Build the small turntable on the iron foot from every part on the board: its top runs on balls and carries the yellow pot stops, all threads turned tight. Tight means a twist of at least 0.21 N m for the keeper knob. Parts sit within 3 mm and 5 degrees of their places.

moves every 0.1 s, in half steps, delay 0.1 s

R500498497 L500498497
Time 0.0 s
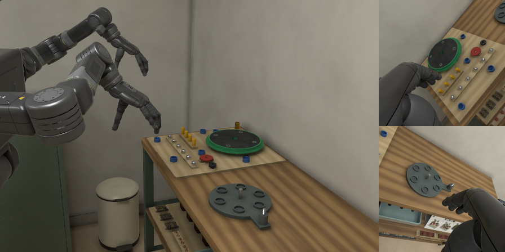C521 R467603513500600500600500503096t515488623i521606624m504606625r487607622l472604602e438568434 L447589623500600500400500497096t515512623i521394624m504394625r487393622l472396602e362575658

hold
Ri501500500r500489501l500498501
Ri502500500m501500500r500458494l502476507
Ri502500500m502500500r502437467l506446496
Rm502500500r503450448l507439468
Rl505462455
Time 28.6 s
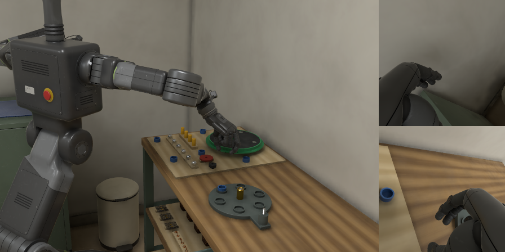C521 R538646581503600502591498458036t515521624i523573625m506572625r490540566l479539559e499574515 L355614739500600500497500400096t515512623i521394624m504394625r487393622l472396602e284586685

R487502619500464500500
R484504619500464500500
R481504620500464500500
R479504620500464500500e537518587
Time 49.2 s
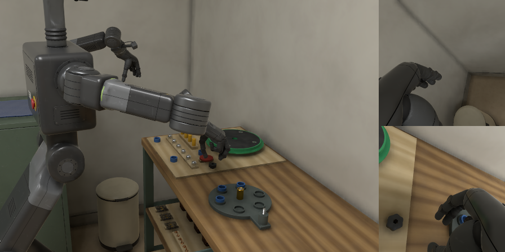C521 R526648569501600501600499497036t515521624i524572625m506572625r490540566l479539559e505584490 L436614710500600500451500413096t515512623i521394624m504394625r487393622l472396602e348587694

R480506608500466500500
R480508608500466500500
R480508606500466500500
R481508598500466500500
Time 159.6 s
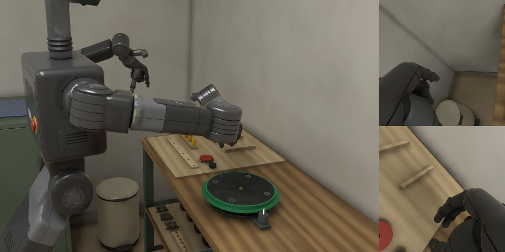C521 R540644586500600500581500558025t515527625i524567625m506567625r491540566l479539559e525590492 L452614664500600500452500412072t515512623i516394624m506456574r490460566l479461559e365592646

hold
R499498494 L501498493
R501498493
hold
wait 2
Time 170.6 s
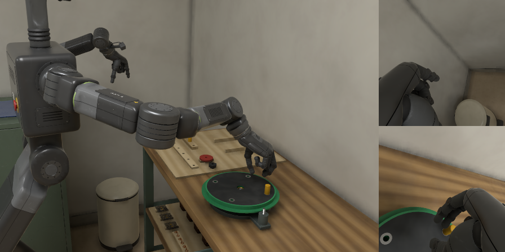C521 R558642530501600503598499481023t515528624i524566626m506566625r490542564l478539559e486584470 L424614705500600500451500413072t515512623i516394624m506456574r490460566l479461559e337592688

R449498603500478500500r500499501
R449498603500478500500
R450498601500478500500r500499501
R449500603499476502500
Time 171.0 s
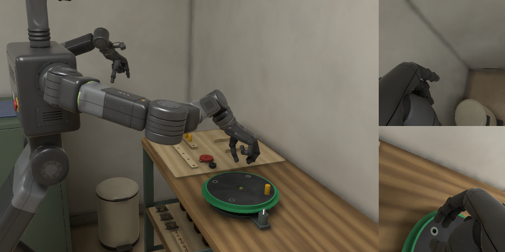C521 R549642551502600502600499496024t515528624i524566625m506566625r490541565l479539559e490586479 L424614706500600500451500413072t515512623i516394624m506456574r490460566l479461559e337592688

R450502601499478502500
R450502601500478500500
R450502601500478500500
R448504600500478500500
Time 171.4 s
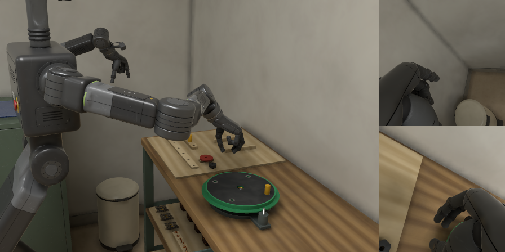C521 R539643572501600502599499512024t515528624i524566625m506566625r490540566l479539560e495588491 L424614706500600500451500413072t515512623i516394624m506456574r490460566l479461559e337592688

R448506600500478500500
R448506600500478500500
R451506600500478500500
R450506601500478500500
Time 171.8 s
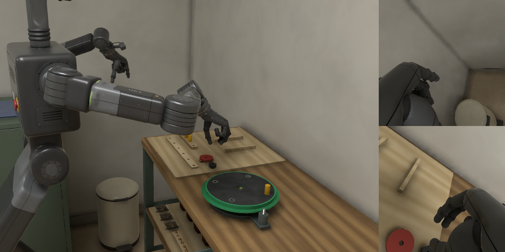C521 R528644593500600501596499527024t515528624i524566625m506566625r490540566l479539560e498590506 L424614706500600500451500413072t515512623i516394624m506456574r490460566l479461559e337592688

R450506601500478500500
R450506598500478500500
R450508598500478500500
R451508594500478500500
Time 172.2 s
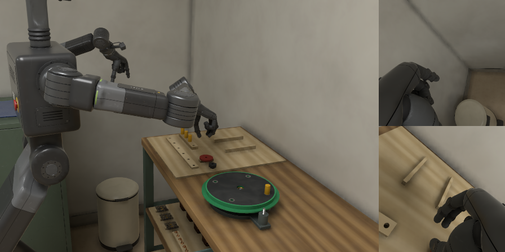C521 R519646614500600501591500541024t515528624i524566625m506566625r490540566l479539560e498591523 L424615706500600500451500413072t515512623i516394624m506456574r490460566l479461559e337592688

R455506585500478500500
R462504575500478500500
R470504558501478498500
R478502542501480498500
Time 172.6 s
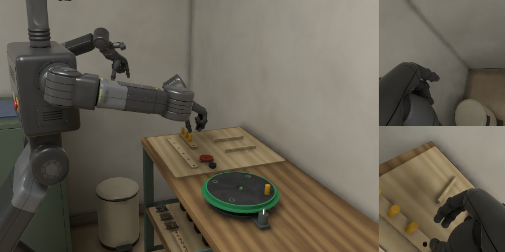C521 R510648632500600500584500555024t515528624i524566625m506566625r490540566l479539560e494592539 L424615706500600500451500413072t515512623i516394624m506456574r490460566l479461559e337592689

R488500521500486500500
hold
hold
hold
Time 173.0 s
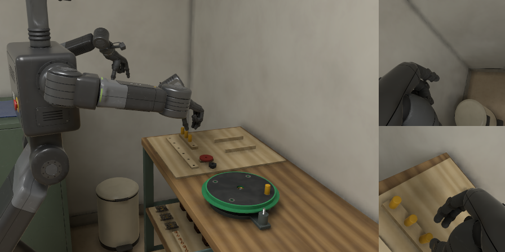C521 R507648638500600499578500563024t515528624i524566625m506566625r490540566l479539560e493592543 L424615706500600500451500413072t515512623i516394624m506456574r490460566l479461559e337592689

hold
hold
R499498494
hold
hold
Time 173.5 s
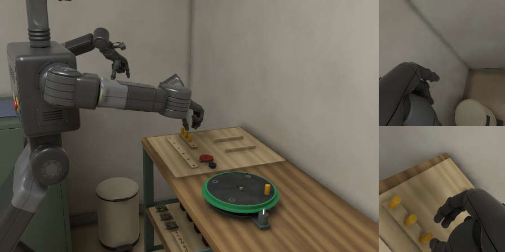C521 R507648638500600500578500563024t515528624i524566625m506566625r490540566l479539560e493592543 L424615706500600500451500413072t515512623i516394624m506456574r490460566l479461559e337592689

hold
R498512493
R496528492
R496540492
R499542494t500502500i500497500m500497500
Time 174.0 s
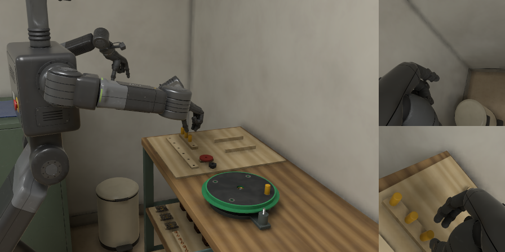C521 R507651637500600499578500563024t515528624i524566625m506566625r490540566l479539560e493593542 L424615706500600500451500413072t515512623i516394624m506456574r490460566l479461559e337592689

R500536497t500505500i500495500m500495500
R500526497i500495500m500495500
R500514497t500504500i500495500m500495500
Rt500504500i500495500m500495500
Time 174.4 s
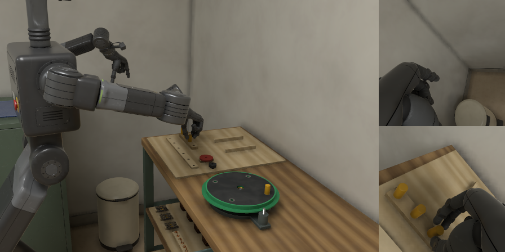C521 R507658637500600499578500563016t515532624i524562626m506562625r490540566l479539560e492597542 L424615706500600500451500413072t515512623i516394624m506456574r490460566l479461559e337592689

R498498499t500504500i500494500m500495500
Rt500499500i500499500m500495500
Rm500495500
Rt501504499i499496499m500499499
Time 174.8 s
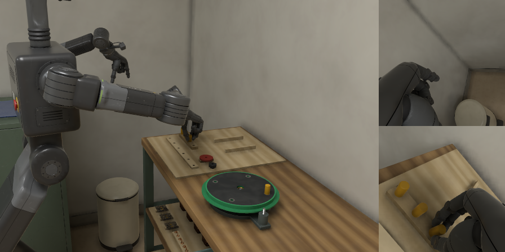C521 R507659637500600500578500563010t514533625i525559626m506557626r490540566l479539560e492598542 L424614706500600500451500413072t515512623i516394624m506456574r490460566l479461559e337592689

Rt501508498i499494499m500499499r500500498l500500498
R500488497i499495499m500500499r500500497
R500470497t501506499r500500497l500500497
R499446494r500500497
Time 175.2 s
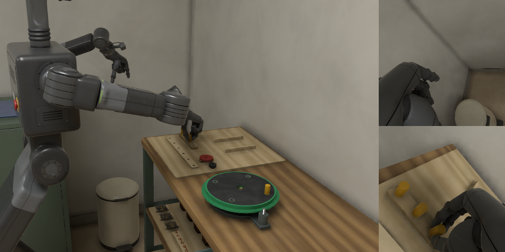C521 R507659637500600499578500563009t514534624i524558626m506556625r490540564l479539558e492597542 L424615706500600500451500413072t515512623i516394624m506456574r490460566l479461559e337592689

R500430490m500498499r500501498l500501498
R506420471500506500500
R512420448500514500500
R519434420500520500500
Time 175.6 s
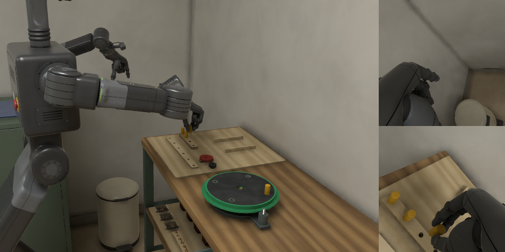C521 R507647635500600500578500562009t514534625i524558626m507556625r490541561l478540556e494591540 L424615706500600500451500413072t515512623i516394624m506456574r490460566l479461559e337592689

R524460403500522500500t501507498r500501499l500500499
R525482391500522500500i499495498
R525492388500522500500r500501498
R525496388499522502500l501500499
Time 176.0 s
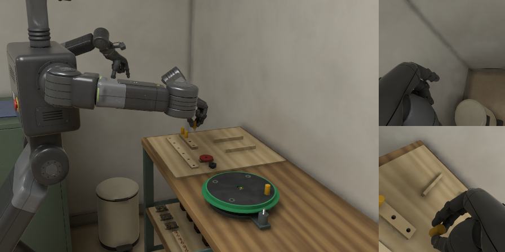C521 R511638617501600500587499550008t514534625i524558626m507556625r490542560l478540555e498586525 L424614706500600500451500413072t515512623i516394624m506456574r490460566l479461559e337592689

R527498390499522502500
R527498390500522500500
R527496390500522500500
R525496388500522500500
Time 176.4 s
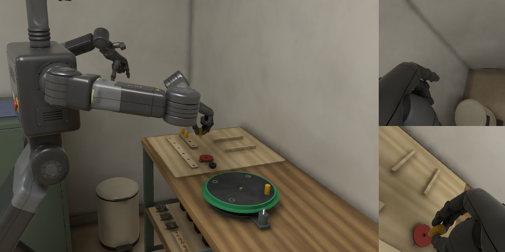C521 R517637595500600500593499536008t514534624i524558626m507556625r490542559l479540554e499585506 L424614706500600500451500413072t515512623i516394624m506456574r490460566l479461559e337592688

R526498387499522502500
R527500390499522502500
R527500390500522500500
R527500390500522500500
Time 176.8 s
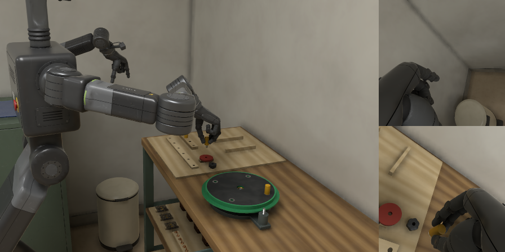C521 R522637573500600500598500521008t514534624i524558626m507556625r490542559l479540554e495584488 L424614706500600500451500413072t515512623i516394624m506456574r490460566l479461559e337592688

R527500390500522500500
R525500391499522502500
R527502390497522500500
R528502391498522499500
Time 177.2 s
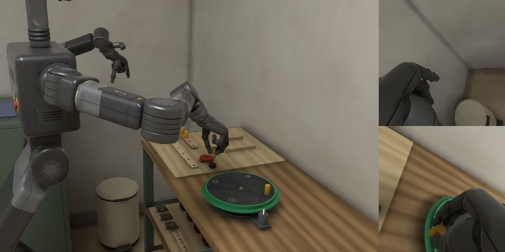C521 R527637551500600500600500506008t514534624i524558626m507556625r490542559l479540554e487583471 L424614706500600500451500413072t515512623i516394624m506456574r490460566l479461559e337592688

R527504392500522500500
R527504392500522500500
R527504392500522500500
R525504398500522500500
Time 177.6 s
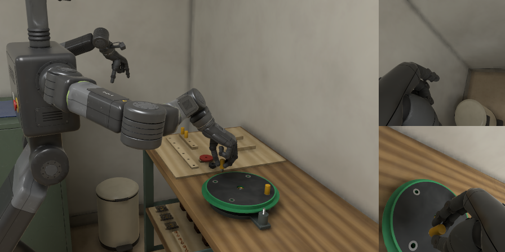C521 R532638529500600500600500490008t514534624i524558626m507556625r490542559l479540554e477581458 L424614705500600500451500413072t515512623i516394624m506456574r490460566l479461559e337592688

R522506411500522500500
R517506426498522499500
R515504445498522499500
R509502464500518500500
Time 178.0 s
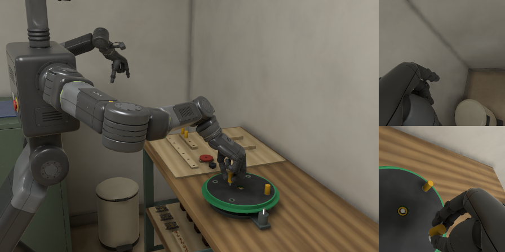C521 R536639510500600500597500475008t514534624i524558626m507556625r490542559l479540554e469579451 L424614705500600500451500413072t515512623i516394624m506456574r490460566l479461559e337592688

R506500484
hold
hold
Rt502507498
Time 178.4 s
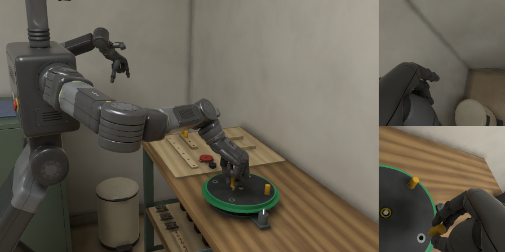C521 R538640506500600500595500468008t514534624i524558626m507556625r490542559l479540554e468579450 L424614705500600500451500413072t515512623i516394624m506456574r490460566l479461559e337592688

hold
R500498500
hold
R500498503
hold
